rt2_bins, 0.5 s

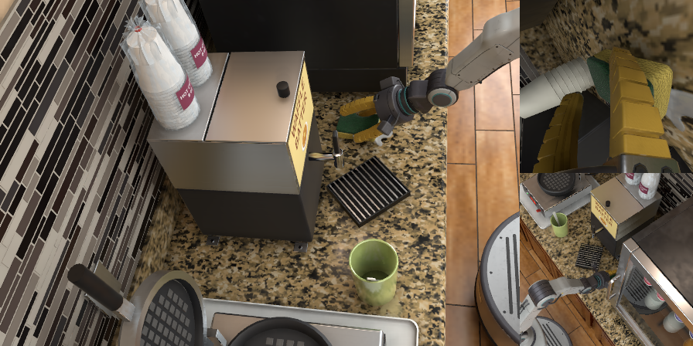R 640 -44 34, 83 -6 -56, -56 3 -83, 61. Camera 477 854 1131, 27 -54 -80, -96 -18 -20

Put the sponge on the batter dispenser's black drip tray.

0 75 135 128 129 131 130 105
